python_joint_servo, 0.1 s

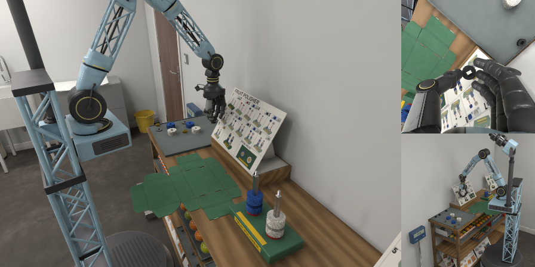R joints 6 27 -2 115 1 38 -32, 636 -69 221, -1 0 -100, 91 41 0, 28, tips 0 -24 175, 30 19 177, 0 27 179, -30 20 177. Torso joints 631. Base. Camera -86 -1053 740, 48 75 -45, 83 -56 -5
arm.servo_j([0.098, 0.470, -0.027, 2.012, 0.022, 0.665, -0.561])
arm.gripper.move(0.028)
arm.move_thumb(0.000, -0.024, 0.175)
arm.move_index(0.030, 0.019, 0.177)
arm.move_middle(0.000, 0.027, 0.179)
arm.move_ring(-0.030, 0.020, 0.177)
torso.move(0.631)
base.move(0.000, 0.000, 0.000)

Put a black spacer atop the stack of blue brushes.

arm.servo_j([0.198, 0.443, -0.021, 2.040, 0.014, 0.664, -0.692])
arm.gripper.move(0.013)
arm.move_thumb(0.000, -0.017, 0.173)
arm.move_index(0.030, 0.020, 0.177)
arm.move_middle(0.000, 0.017, 0.176)
